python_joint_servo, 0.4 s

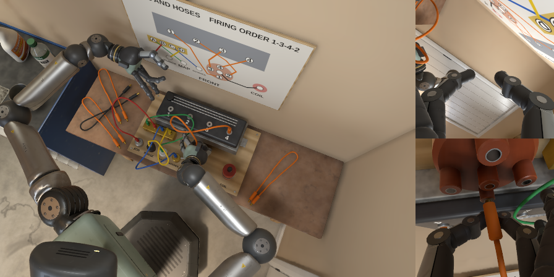R joints 88 7 -90 104 -66 -40 61, 555 157 142, 58 38 -72, -47 88 8, 0, tips 0 -1 137, 23 77 145, 0 5 144, -23 78 145. L joints 109 87 -98 93 -19 59 -64, 580 364 423, 42 -90 -10, 53 15 83, 25, tips 0 22 145, 23 -101 130, 0 -21 147, -23 -101 131. Torso joints 701. Base. Camera 348 -110 1309, 20 22 -96, 73 -68 0
right.servo_j([1.543, 0.126, -1.577, 1.810, -1.147, -0.701, 1.062])
right.gripper.move(0.000)
right.move_thumb(0.000, -0.001, 0.137)
right.move_index(0.023, 0.077, 0.145)
right.move_middle(0.000, 0.005, 0.144)
right.move_ring(-0.023, 0.078, 0.145)
left.servo_j([1.907, 1.512, -1.719, 1.627, -0.329, 1.024, -1.109])
left.gripper.move(0.025)
left.move_thumb(0.000, 0.022, 0.145)
left.move_index(0.023, -0.101, 0.130)
left.move_middle(0.000, -0.021, 0.147)
left.move_ring(-0.023, -0.101, 0.131)
torso.move(0.701)
base.move(0.000, 0.000, 0.000)

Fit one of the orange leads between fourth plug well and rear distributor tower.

right.servo_j([1.534, 0.124, -1.590, 1.833, -1.155, -0.706, 1.073])
right.gripper.move(0.003)
right.move_thumb(0.000, -0.016, 0.145)
right.move_index(0.023, 0.102, 0.129)
right.move_middle(0.000, 0.005, 0.146)
right.move_ring(-0.023, 0.103, 0.129)
left.servo_j([1.910, 1.515, -1.717, 1.632, -0.333, 1.021, -1.109])
left.move_thumb(0.000, 0.023, 0.144)
left.move_index(0.023, -0.102, 0.129)
left.move_ring(-0.023, -0.103, 0.129)
base.move(-0.001, 0.000, 0.000)
